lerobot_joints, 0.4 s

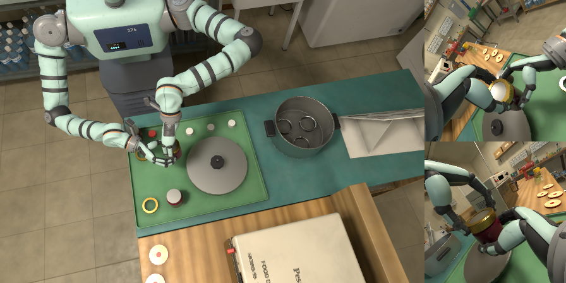R joints 47 23 -40 99 53 -34 93, 522 97 160, -8 97 -21, 100 8 0, 51, tips 12 7 104, 18 71 105, 3 72 105. L joints 103 59 -81 110 95 -81 88, 522 98 204, -3 4 -100, -97 24 4, 51, tips 13 -7 105, 18 -71 105, 3 -71 105. Torso joints 251. Base. Camera 896 135 1085, -38 11 -92, 20 98 3
{"right_j1.pos": 46.9, "right_j2.pos": 23.4, "right_j3.pos": -39.7, "right_j4.pos": 99.0, "right_j5.pos": 53.3, "right_j6.pos": -34.3, "right_j7.pos": 92.7, "right_grip.pos": 64, "right_thumb_x.pos": 12.0, "right_thumb_y.pos": 7.1, "right_thumb_z.pos": 104.4, "right_index_x.pos": 17.6, "right_index_y.pos": 70.8, "right_index_z.pos": 105.2, "right_middle_x.pos": 3.4, "right_middle_y.pos": 71.6, "right_middle_z.pos": 105.2, "left_j1.pos": 102.5, "left_j2.pos": 59.0, "left_j3.pos": -81.1, "left_j4.pos": 109.7, "left_j5.pos": 95.3, "left_j6.pos": -81.0, "left_j7.pos": 87.6, "left_grip.pos": 63, "left_thumb_x.pos": 13.2, "left_thumb_y.pos": -7.5, "left_thumb_z.pos": 104.6, "left_index_x.pos": 17.7, "left_index_y.pos": -71.4, "left_index_z.pos": 105.4, "left_middle_x.pos": 3.4, "left_middle_y.pos": -70.6, "left_middle_z.pos": 105.2, "t1.pos": 251.2, "forward.pos": 0.0, "left.pos": 0.0, "turn_left.pos": 0.0}

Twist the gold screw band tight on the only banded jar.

{"right_j1.pos": 47.0, "right_j2.pos": 23.5, "right_j3.pos": -39.7, "right_j4.pos": 99.0, "right_j5.pos": 53.6, "right_j6.pos": -34.3, "right_j7.pos": 92.7, "right_grip.pos": 46, "right_thumb_x.pos": 16.0, "right_thumb_y.pos": 42.5, "right_thumb_z.pos": 96.3, "right_index_x.pos": 16.9, "right_index_y.pos": 50.0, "right_index_z.pos": 101.9, "right_middle_x.pos": 3.3, "right_middle_y.pos": 58.5, "right_middle_z.pos": 103.0, "left_j1.pos": 88.9, "left_j2.pos": 59.7, "left_j3.pos": -66.1, "left_j4.pos": 96.9, "left_j5.pos": 121.5, "left_j6.pos": -71.2, "left_j7.pos": 11.2, "left_grip.pos": 45, "left_thumb_x.pos": 14.5, "left_thumb_y.pos": -33.1, "left_thumb_z.pos": 100.5, "left_index_x.pos": 17.1, "left_index_y.pos": -54.6, "left_index_z.pos": 103.5, "left_middle_x.pos": 4.0, "left_middle_y.pos": -61.2, "left_middle_z.pos": 103.3, "t1.pos": 251.3, "forward.pos": 0.0, "left.pos": -0.2, "turn_left.pos": 0.0}
